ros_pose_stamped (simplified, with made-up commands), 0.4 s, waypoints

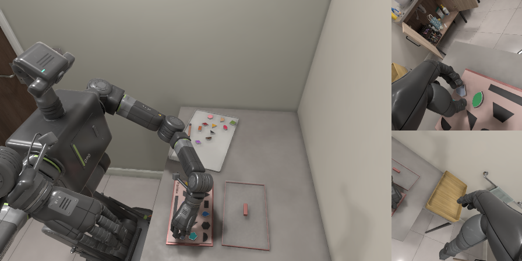R 314 -341 497, 0 0 -100, 100 0 0, 96, tips 15 -12 123, 21 106 124, 4 106 125, -13 107 122, -28 104 102. L 413 -114 56, 0 0 -100, 44 90 0, 28, tips 15 -25 124, 24 -68 126, 6 -68 126, -10 -40 66, -21 -39 59. Base. Camera 590 -538 1019, -17 70 -70, 98 19 -4
right_pose: {position: {x: 0.3135, y: -0.3411, z: 0.4975}, orientation: {x: -0.707, y: -0.707, z: -0.001, w: 0.001}}
right_gripper: {position: 0.0960}
right_thumb: {thumb_x: 0.0150, thumb_y: -0.0120, thumb_z: 0.1231}
right_index: {index_x: 0.0211, index_y: 0.1056, index_z: 0.1242}
right_middle: {middle_x: 0.0040, middle_y: 0.1063, middle_z: 0.1253}
right_ring: {ring_x: -0.0125, ring_y: 0.1067, ring_z: 0.1216}
right_little: {little_x: -0.0281, little_y: 0.1044, little_z: 0.1022}
left_pose: {position: {x: 0.4131, y: -0.1138, z: 0.0556}, orientation: {x: -0.227, y: -0.974, z: 0.001, w: 0.000}}
left_gripper: {position: 0.0282}
left_thumb: {thumb_x: 0.0152, thumb_y: -0.0250, thumb_z: 0.1244}
left_index: {index_x: 0.0238, index_y: -0.0681, index_z: 0.1257}
left_middle: {middle_x: 0.0063, middle_y: -0.0684, middle_z: 0.1255}
left_ring: {ring_x: -0.0101, ring_y: -0.0404, ring_z: 0.0659}
left_little: {little_x: -0.0210, little_y: -0.0393, little_z: 0.0590}
base: {forward: 0.0000, left: 0.0000, turn_left: 0.000}

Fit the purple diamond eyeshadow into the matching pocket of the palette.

right_pose: {position: {x: 0.3133, y: -0.3403, z: 0.4978}, orientation: {x: -0.707, y: -0.707, z: -0.001, w: 0.001}}
left_pose: {position: {x: 0.4028, y: 0.0412, z: 0.0660}, orientation: {x: -0.126, y: -0.992, z: 0.003, w: 0.000}}
left_thumb: {thumb_x: 0.0150, thumb_y: -0.0253, thumb_z: 0.1244}
left_middle: {middle_x: 0.0063, middle_y: -0.0686, middle_z: 0.1255}
left_ring: {ring_x: -0.0102, ring_y: -0.0404, ring_z: 0.0663}
left_little: {little_x: -0.0206, little_y: -0.0394, little_z: 0.0591}
base: {forward: 0.0001, left: 0.0000, turn_left: 0.000}
